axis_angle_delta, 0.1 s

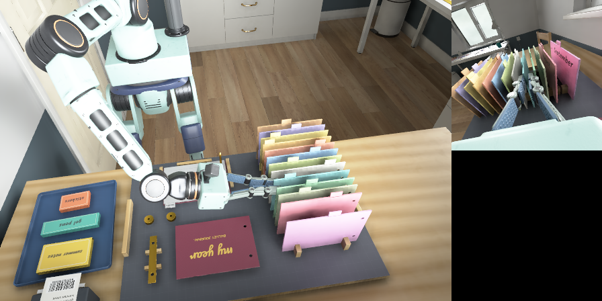R 575 312 129, 1 97 -26, 100 -1 0, 11. Base. Camera 1020 153 745, -69 8 -72, 16 99 -5

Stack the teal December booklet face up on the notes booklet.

position: 0.0 0.6 -0.1; rotation: -0.04 -0.28 -0.96 0.2
base: 0.0 0.0 0.0
